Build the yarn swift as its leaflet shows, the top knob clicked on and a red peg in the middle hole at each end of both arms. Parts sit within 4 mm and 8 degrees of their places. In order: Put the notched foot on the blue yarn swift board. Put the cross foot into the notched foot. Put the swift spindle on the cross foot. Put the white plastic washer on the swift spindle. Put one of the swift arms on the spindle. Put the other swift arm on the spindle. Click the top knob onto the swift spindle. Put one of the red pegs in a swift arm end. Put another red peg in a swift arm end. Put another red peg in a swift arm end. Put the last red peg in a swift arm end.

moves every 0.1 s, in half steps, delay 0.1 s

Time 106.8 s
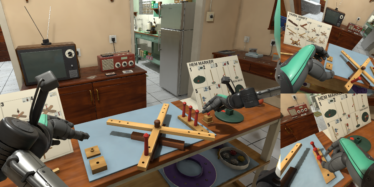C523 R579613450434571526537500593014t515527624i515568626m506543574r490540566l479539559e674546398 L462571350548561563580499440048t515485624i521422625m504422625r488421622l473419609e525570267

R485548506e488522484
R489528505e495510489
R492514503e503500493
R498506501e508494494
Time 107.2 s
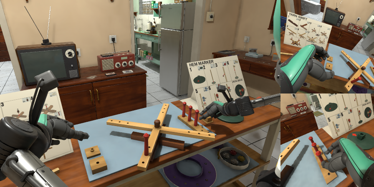C523 R577621450435571526537500593014t515527624i515568626m506543574r490540566l479539559e670552396 L462571351548561563580499440048t515485624i521422625m504422625r488421622l473419609e525570267

Re511492495
hold
hold
R493510505503500500500
R489520508
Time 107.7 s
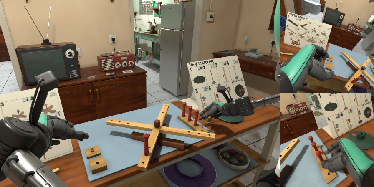C523 R577621450435571526537500593014t515527624i515568626m506543574r490540566l479539559e669552395 L462571350548561563580499440048t515485624i521422625m504422625r488421622l473419609e525569267

R483532510
R478538511t500502500i500497500
R479534508502498499500t500505499i500495499m500500499
R485526506t500502500i500498500m500501500e495508496
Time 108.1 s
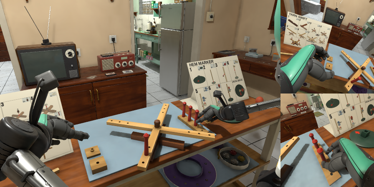C523 R574628452434570527537499593013t515527624i515566626m506543574r490540566l479539559e665557394 L462571350548561563580499440048t515485624i521422625m504422625r488421622l473419609e525569267

R492516503500500500500e503500498
Rm500500501e508496497
hold
Rt500502500i500497500
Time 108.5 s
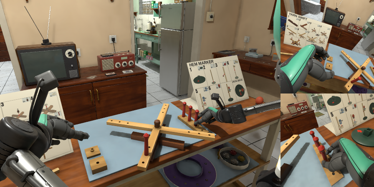C523 R572630452434570527537499593011t515529624i515565626m506544574r490540566l479539559e663559394 L462571351548561563580499440048t515485624i521422625m504422625r488421622l473419609e525570267

Rt500505500i500494500
Rt500505500
Rt500505500i501494500
Rt500501500
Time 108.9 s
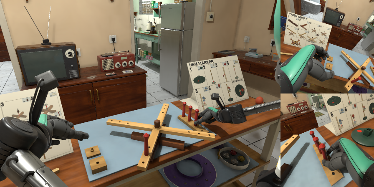C523 R572630452434570527537499593005t515533625i515561626m506543575r490540566l479539559e663559394 L462571350548561563580499440048t515485624i521422625m504422625r488421622l473419609e525570267

Rt500504498i501495498m500500499
Rt501509497i501491497m500500497r500500498l500500498
Rt501513496i501489496r500500497
Rm500500497r500500497l501500497
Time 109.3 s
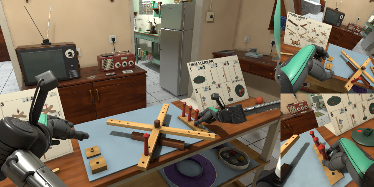C523 R572630452434570527537499593003t515533624i516558625m506544573r490540565l479539558e663559394 L462571350548561563580499440048t515485624i521422625m504422625r488421622l473419609e525570267

Rm500500497r500500497
Rm500500497r500500497l501500498
Rm500500497r500500497l500500498
hold
Rm500500497r500500497l500500498
hold
R500504503t502512496m500500497r500501498l500501498
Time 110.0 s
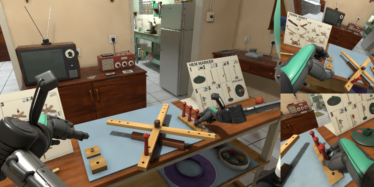C523 R572630452434570527537499593003t515533624i516558625m506544567r490540559l479540554e663559394 L462571350548561563580499440048t515485624i521422625m504422625r488421622l473419609e525570267

hold
Rm500500497r499501499l500501499
hold
Rt501511497i502489496m500501498r500501499l500501499
hold
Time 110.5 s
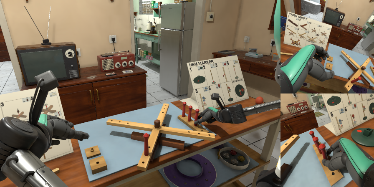C523 R573630452434570527537499593003t515534624i516558626m507544563r490541557l479541552e663558394 L462571350548561563580499440048t515485624i521422625m504422625r488421622l473419609e525570267

R500498503
R498486501r499501499
R498472501
R498462501
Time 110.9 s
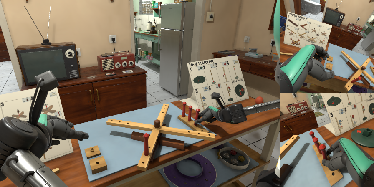C523 R573628452434570527537499593004t515533624i516558625m507545563r490542557l478542551e663558394 L462571350548561563580499440048t515485624i521422625m504422625r488421622l473419609e525570267

R498454501
R497452500e529466514
R487450499e522470517
R468448496500498500500
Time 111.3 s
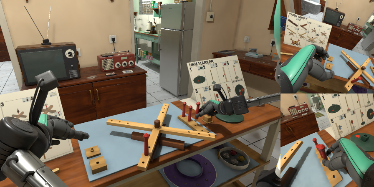C523 R573619452434570527537499593004t515533624i516558625m507545563r490542556l478542551e667554397 L462571350548561563580499440048t515485624i521422625m504422625r488421622l473419609e525570267

R441450493
R414460490500496500500
R396472488500496500500e442542505
R390480487500494500500e429544504
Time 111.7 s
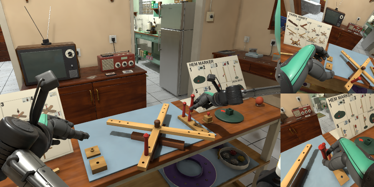C523 R562608451434570526536499593004t515533624i516558625m507545563r490542556l478542551e662556399 L462571351548561563580499440048t515485624i521422625m504422625r488421622l473419609e525569267

R387486487e424542500
R387488487500494500500e419536496
R387492487e415530494
R389496486502496499500e414524493
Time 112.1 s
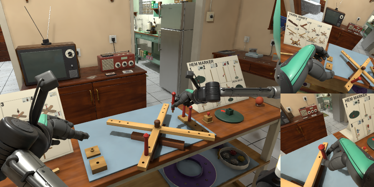C523 R539605448433570524533499594004t515533624i516558625m507545563r490542556l478542551e644565400 L462571351548561563580499440048t515485624i521422625m504422625r488421622l473419609e525570267

R389498486502496499500t502512496r500501500e413518491
R387500487500494500500e413512491
R387500487e411504489
R387502487500496500500e409498489
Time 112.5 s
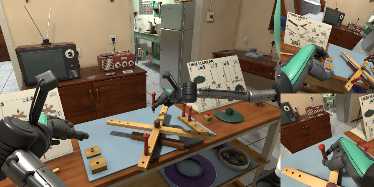C523 R516604444433571522530499595003t516534624i516558625m507545563r490542556l478542551e622569399 L462571350548561563580499440048t515485624i521422625m504422625r488421622l473419609e525570267

R387502487500496500500e410490488
R389502488500496500500e410482488
R399504489500496500500
R417512493
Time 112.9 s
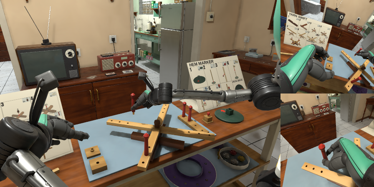C523 R493604441432571520527499596003t516534624i516558625m507545563r490543556l478542551e600567397 L462571350548561563580499440048t515485624i521422625m504422625r488421622l473419609e525570267

R443522496500498500500
R471528501
R491526501
R498516504
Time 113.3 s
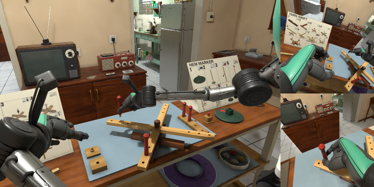C523 R480607439432571518525499597003t516534624i516558625m507545563r490543556l478542551e588562394 L462571350548561563580499440048t515485624i521422625m504422625r488421622l473419609e525570267

hold
hold
R497506502
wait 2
R495506503
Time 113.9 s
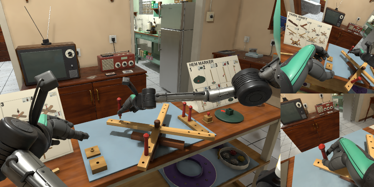C523 R481608439432571518525499597003t516534624i516558625m507545563r490543556l478542551e587562394 L462571350548561563580499440048t515485624i521422625m504422625r488421622l473419609e525570267

hold
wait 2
R494512499503500500500
R492516496504500499500
R491518494504500499500
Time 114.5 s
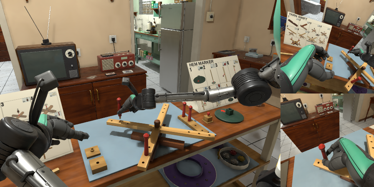C523 R480609439432570519525498597003t516534624i516558625m507545563r490543556l478542551e587562394 L462571350548561563580499440048t515485624i521422625m504422625r488421622l473419609e525570267

R490516497504500499500
R494518499
R496518501
R497520502
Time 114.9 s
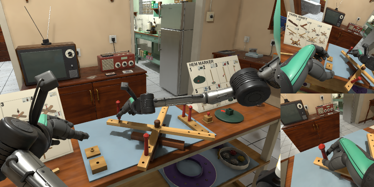C523 R479611438432570521525495597003t516534624i516558625m507545563r490543556l478542551e585561393 L462571350548561563580499440048t515485624i521422625m504422625r488421622l473419609e525570267

R495520503
R495518503
R494516502
R495514503
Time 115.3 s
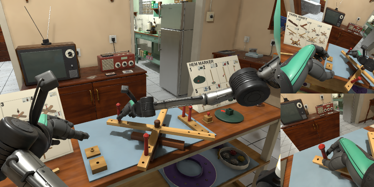C523 R480614438432570521525495597003t516534624i516558625m507545563r490543556l478542551e584561392 L462571350548561563580499440048t515485624i521422625m504422625r488421622l473419609e525570267

R495512503
hold
R497508502
hold
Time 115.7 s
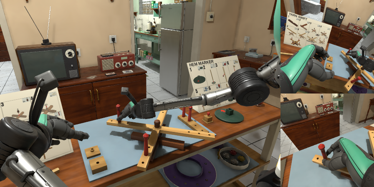C523 R479616438432570521525495597003t516534624i516558625m507545563r490543556l478542551e583560392 L462571350548561563580499440048t515485624i521422625m504422625r488421622l473419609e525570267

hold
Rt501509498i501492498
Rt500503499i500497499
Rt500499500i500501500
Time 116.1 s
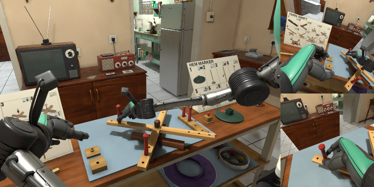C523 R480616438432570521525495597003t516534624i516558625m507545563r490543556l478542551e584560392 L462571350548561563580499440048t515485624i521422625m504422625r488421622l473419609e525570267

Rt500499500
Rt500498500i500502500
Rt500498500i500502500
Rt500496500i499504500
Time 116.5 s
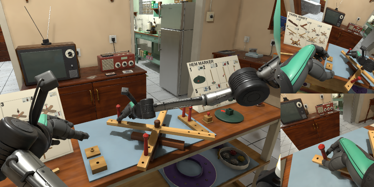C523 R480616438432570521525495597006t515532624i516560626m507545563r490543556l478542551e584560392 L462571350548561563580499440048t515485624i521422625m504422625r488421622l473419609e525570267

Rt500498500m500500502r500499502l500499501
Ri499503500m500497504r500499504l500498504
Rm500500505l500499503
Rm500498506r500499506l501499505
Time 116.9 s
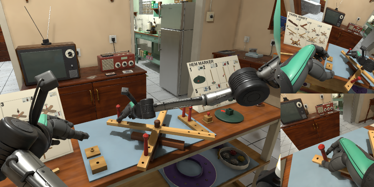C523 R480616438432570521525495597011t515529624i515564626m507544564r490542558l478541553e584560392 L462571350548561563580499440048t515485624i521422625m504422625r488421622l473419609e525570267

Rm500500507l501499504
Rr500499505l501499504
Rm500501504r500500502
Rr500500502
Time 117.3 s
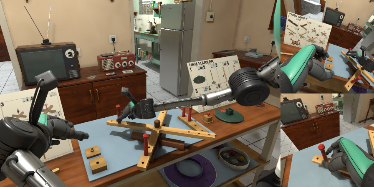C523 R480616438432570521525495597011t515529624i515565626m507543572r490541564l479539558e584560392 L462571350548561563580499440048t515485624i521422625m504422625r488421622l473419609e525570267

R496504501t500498500i500502500l500500501
R502494499
R510480497t500498500
R524464495
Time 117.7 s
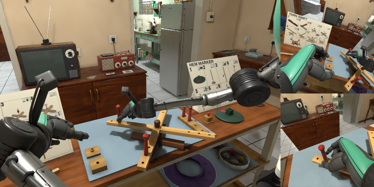C523 R480614437432570521525495597013t515527624i515567626m507544574r490541566l478539560e584561392 L462571350548561563580499440048t515485624i521422625m504422625r488421622l473419609e525570267

R538456495500502500500e571532513
R562468505500508500500e581532514
R583488512498514501500
R599502523497518500500e596526510
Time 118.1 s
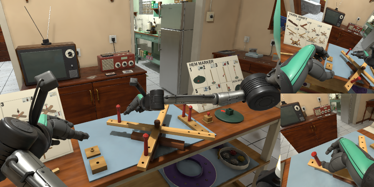C523 R491606438433570524529495596014t515527624i515567626m507544574r490541566l478539560e595566394 L462571350548561563580499440048t515485624i521422625m504422625r488421622l473419609e525570267

R607506527497520500500e598520514
R610508527498522501500e600516510
R610508527498522501500e599512501
R610506527498522501500e596506498
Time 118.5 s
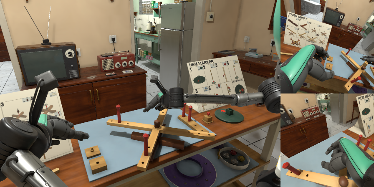C523 R513606443436570532542496591014t515527624i515567626m507544574r490541566l478539560e613570396 L462571351548561563580499440048t515485624i521422625m504422625r488421622l473419609e525570267

R610506527498522501500e595500496
R611506529497522500500e595494496
R611506529497522500500e594490494
R611508529498522501500e593484493
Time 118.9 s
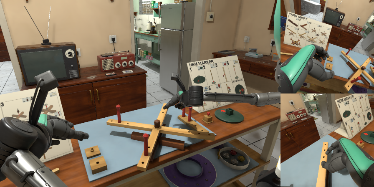C523 R537606448442570540555498584014t515527624i515567626m507544574r490541566l478539560e630570396 L462571350548561563580499440048t515485624i521422625m504422625r488421622l473419609e525570267

R611512529498522501500e590480492
R609514528498522501500e586474490
R603520527497522500500e581474489
R585528523497518500500
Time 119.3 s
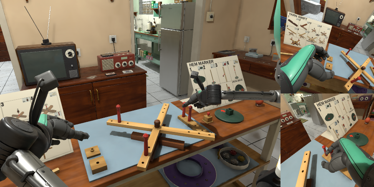C523 R561607454448570548567499574014t515527624i515567626m507544574r490541566l478539560e646567395 L462571350548561563580499440048t515485624i521422625m504422625r488421622l473419609e525570267

R560540519500512500500
R528554515500506500500
R504566512
R490558510
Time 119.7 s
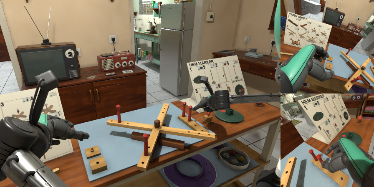C523 R572615457451571551572500569014t515527624i515567626m507544574r490541566l478539560e654564394 L462571350548561563580499440048t515485624i521422625m504422625r488421622l473419609e525570267

R487540509e493504497
R493522507e501498502
R498510504500502500500
hold
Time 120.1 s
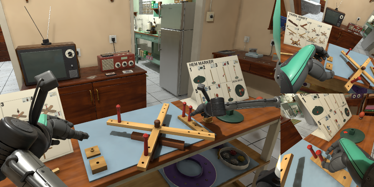C523 R570622458451571551572500569014t515527624i515567626m507544574r490541566l478539560e650566393 L462571351548561563580499440048t515485624i521422625m504422625r488421622l473419609e525570267

hold
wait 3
R498502501
hold
hold
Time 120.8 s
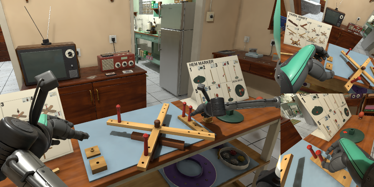C523 R570622458451571552573500569014t515527624i515567626m507544574r490541566l478539560e649566393 L462571350548561563580499440048t515485624i521422625m504422625r488421622l473419609e525570267

hold
R495512506502500499500
R491520511
R487530516502500499500
R487536519t500502500i500498500
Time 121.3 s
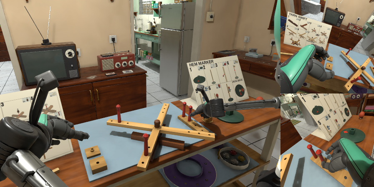C523 R570624459452570552573499569014t515527624i515567626m507544574r490541566l478539560e648567393 L462571350548561563580499440048t515485624i521422625m504422625r488421622l473419609e525570267

R487534516t500505499i500494499r500500499l500500499
R488526511t500502500i500498500r500499500l501500500
R493516507
hold
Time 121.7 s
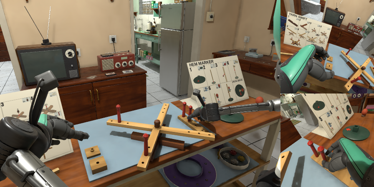C523 R567630462452570552573499569009t515530624i515563625m507544574r490540566l478539559e643569393 L462571351548561563580499440048t515485624i521422625m504422625r488421622l473419609e525570267

R498504501
Rt500502500i500496500
Rt500504500i501494500
Rt500504500i501494500r500501500
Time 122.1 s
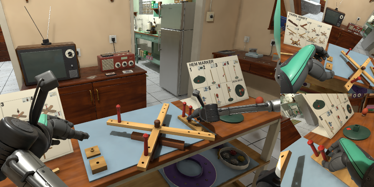C523 R567630462452570552573499569009t515530624i515563626m507544574r490540566l479539560e643569393 L462571350548561563580499440048t515485624i521422625m504422625r488421622l473419609e525570267

Rt500504500i501494500
Rt500501500i500498499
Rt500505499i500494498m499500499r500500499l500500499
Rt501509497i501491496m500500497r500500497l500500498
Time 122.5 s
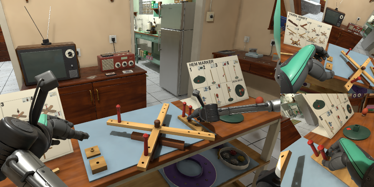C523 R567630462452570552573499569005t515531625i516559626m507544574r490540566l479539560e643569393 L462571350548561563580499440048t515485624i521422625m504422625r488421622l473419609e525570267

Rt501512496i502489496l501500497
Rm500500497r500500497
Rt501512497i502489497m500500497r500500497l501500497
Rm500500497r500500497
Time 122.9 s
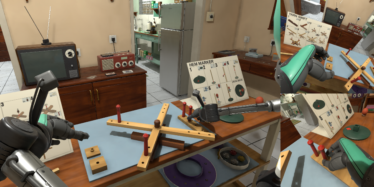C523 R567630462452570552573499569003t515533624i516558625m506544571r490540563l480539557e643569393 L462571350548561563580499440048t515485624i521422625m504422625r488421622l473419609e525570267

Rm500500497r500500497l500500498
Rm500500497r500500497l500500498
R498502501
R498492501m500500497r500501497l500501498
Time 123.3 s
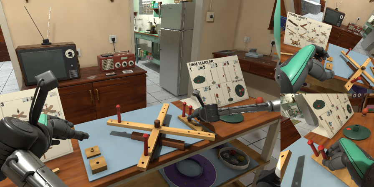C523 R567630462452570552573499569003t515533624i516558626m507544567r490540559l479539554e643569393 L462571350548561563580499440048t515485624i521422625m504422625r488421622l473419609e525570267

R498480501
R498468501m500500497e529488506
R500460503m500501498r499501499l500501499
R498454501
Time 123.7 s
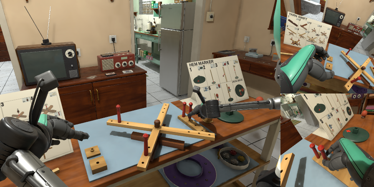C523 R567625462452570552573499569003t515533624i516558626m507544564r490541557l479540552e645568394 L462571350548561563580499440048t515485624i521422625m504422625r488421622l473419609e525570267

R494452502
R481448504t502511497r500502499l500501499
R461448508
R429456511502502499500e457508511
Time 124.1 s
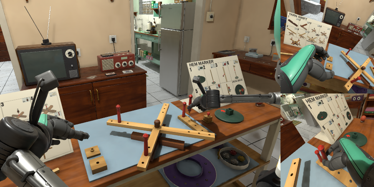C523 R565614462452570552573499569004t515533624i516558626m507545563r490542556l478541551e646567395 L462571350548561563580499440048t515485624i521422625m504422625r488421622l473419609e525570267

R406468516e427512515
R394474517500502500500e413512513
R398478516500502500500e414508507
R415486511e429502504
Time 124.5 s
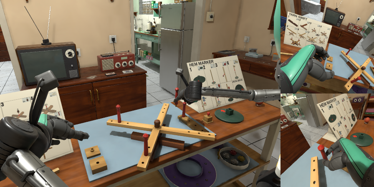C523 R546607465453570553574498568004t515533624i516558626m507545563r490543556l478542551e631569398 L462571351548561563580499440048t515485624i521422625m504422625r488421622l473419609e525570267

R438498510500502500500e450498502
R463514507
R483524504
R495520503
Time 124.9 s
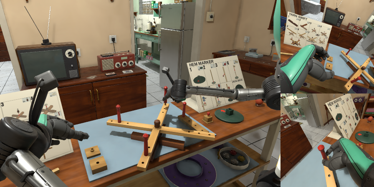C523 R535607466454571554574498567004t515533624i516558626m507545563r490543556l478542551e616569399 L462571350548561563580499440048t515485624i521422625m504422625r488421622l473419609e525569267

hold
hold
hold
R496512501501500502500
R496520501
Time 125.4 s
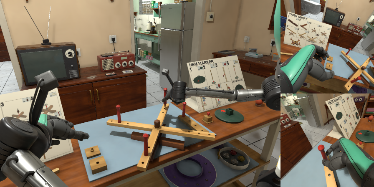C523 R535608466453570554574498567004t515533624i516558626m507545563r490543556l478542551e616569399 L462571350548561563580499440048t515485624i521422625m504422625r488421622l473419609e525569267

R496522501
R497518502
R497518502
R497518502
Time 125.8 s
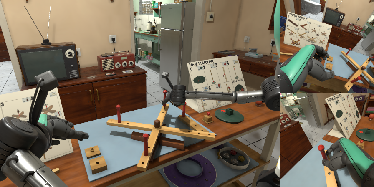C523 R535612466453570554574498567004t515533624i516558626m507545563r490543556l478542551e615569398 L462571350548561563580499440048t515485624i521422625m504422625r488421622l473419609e525569267

R497518502
R498516504
R498514501
R498512501
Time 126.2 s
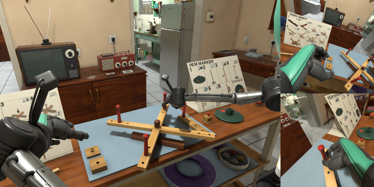C523 R535614466453570554574498567004t515533624i516558626m507545563r490543556l478542551e615569398 L462571350548561563580499440048t515485624i521422625m504422625r488421622l473419609e525569267

hold
Rt503511496
R497504502
hold
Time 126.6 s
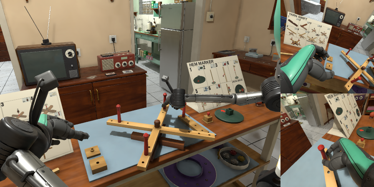C523 R535615466453570554574498567004t516533624i516558626m507545563r490543556l478542551e615569398 L462571350548561563580499440048t515485624i521422625m504422625r488421622l473419609e525569267

hold
hold
Rt501508498i501491497
Rt500503499i500497499
Rt500499500i500501500
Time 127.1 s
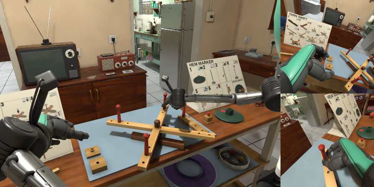C523 R535615466453570554574498567004t516533624i516558626m507545563r490543556l478542551e614569398 L462571350548561563580499440048t515485624i521422625m504422625r488421622l473419609e525569267

Rt500499500
Rt500498500i500502500
Rt501498500i500502500
Rt500496500i499506500m500500502r500499501l500499501
